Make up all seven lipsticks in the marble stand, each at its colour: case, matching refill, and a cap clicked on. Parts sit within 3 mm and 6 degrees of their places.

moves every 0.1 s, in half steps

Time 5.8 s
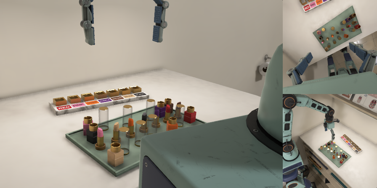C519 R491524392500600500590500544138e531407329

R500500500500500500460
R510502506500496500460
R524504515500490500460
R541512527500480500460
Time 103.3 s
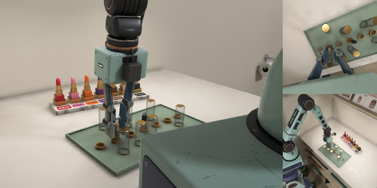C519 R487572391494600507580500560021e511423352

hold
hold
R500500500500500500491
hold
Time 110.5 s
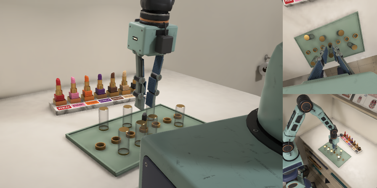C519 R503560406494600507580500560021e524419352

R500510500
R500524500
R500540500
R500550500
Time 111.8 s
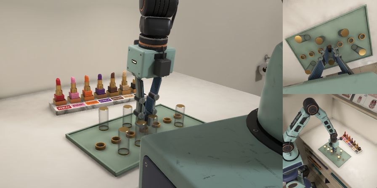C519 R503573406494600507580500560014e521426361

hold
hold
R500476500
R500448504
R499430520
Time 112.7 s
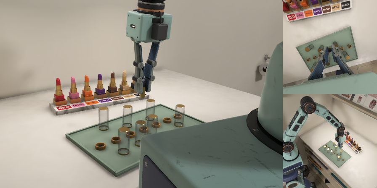C519 R502555423494600506580501560014e523422357

R491486606
R491486608
R491490608
R491494608
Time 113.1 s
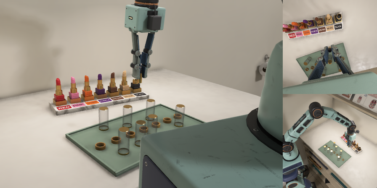C519 R500552447495600506580501560014e522433369

R489496610
R489502610
R491508604
R491518586
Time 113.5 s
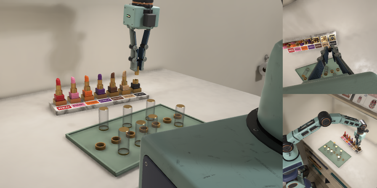C519 R498553469495600505580501560014e521452383

R494524566
R495522538
R496514516
R498506504
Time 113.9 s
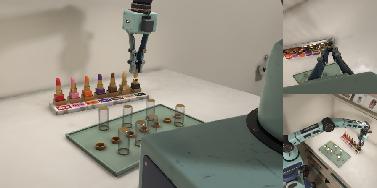C519 R497558476494600506580501560014e521466389

hold
R500500500502500500500
hold
hold
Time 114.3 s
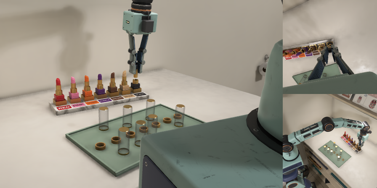C519 R497558476494600507580500560014e521465389

hold
R500504500
R500508500
R500512500
R500516500
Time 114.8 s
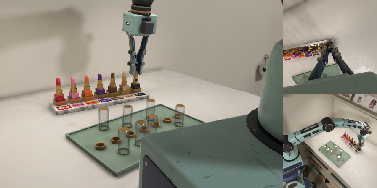C519 R497559476494600507580500560014e520466389

R500518500
R500518500
R500512500
R500506500
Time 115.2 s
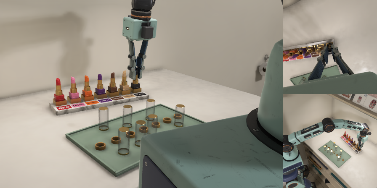C519 R497563476494600507580500560014e520468389

R500504500
hold
hold
R500500500500500500507
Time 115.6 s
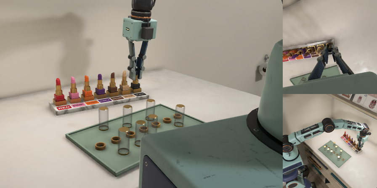C519 R497563476494600507580500560014e520468389

hold
hold
hold
R500488500
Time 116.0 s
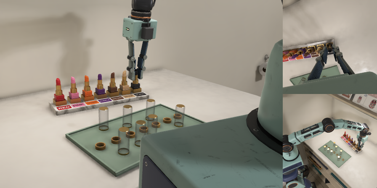C519 R497563476494600507580500560021e520468389

R500464500
R500440496
R500422488
R497434468502504500500
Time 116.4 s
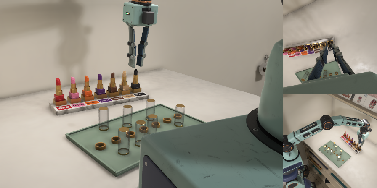C519 R497549475494600508580500559021e521460387

R496464440504512502500
R496492418504518502511
R497502406506520502500
R495506398506520502500
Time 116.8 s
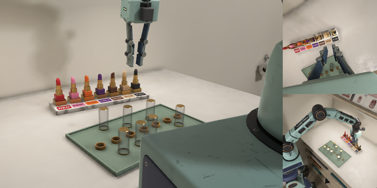C519 R496547456494599514588499548021e520439374

R495508396506520502500
R495510398506522502500
R497510398504522502500
R495512396504520502500
